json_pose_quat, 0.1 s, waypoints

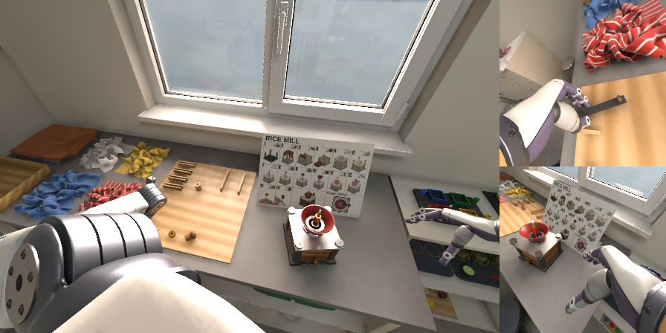R 632 -102 223, -34 26 -90, 61 79 0, 96, tips 15 -12 123, 21 106 124, 4 106 125, -13 107 122, -28 104 102. L 141 625 31, 6 1 -100, 83 -56 5, 15, tips 15 -29 124, 24 -56 125, 5 -62 124, -10 -43 56, -22 -42 51. Base. Camera 110 55 754, 53 49 -69, 68 -74 0
{"right": {"position": [0.632, -0.102, 0.223], "rotation": [0.211, -0.315, -0.923, -0.071], "gripper": 0.096, "thumb": [0.015, -0.012, 0.123], "index": [0.021, 0.106, 0.124], "middle": [0.004, 0.106, 0.125], "ring": [-0.013, 0.107, 0.122], "little": [-0.028, 0.104, 0.102]}, "left": {"position": [0.141, 0.625, 0.031], "rotation": [0.011, 0.883, 0.468, 0.030], "gripper": 0.015, "thumb": [0.015, -0.029, 0.124], "index": [0.024, -0.056, 0.125], "middle": [0.005, -0.062, 0.124], "ring": [-0.010, -0.043, 0.056], "little": [-0.022, -0.042, 0.051]}, "base": [0.000, 0.000, 0.000]}

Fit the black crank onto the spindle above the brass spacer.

{"right": {"rotation": [0.209, -0.317, -0.922, -0.072]}, "left": {"position": [0.141, 0.625, 0.029], "rotation": [0.010, 0.883, 0.468, 0.025], "gripper": 0.032, "thumb": [0.015, -0.022, 0.124], "index": [0.024, -0.070, 0.125], "middle": [0.006, -0.072, 0.125], "ring": [-0.010, -0.041, 0.058], "little": [-0.022, -0.041, 0.053]}}
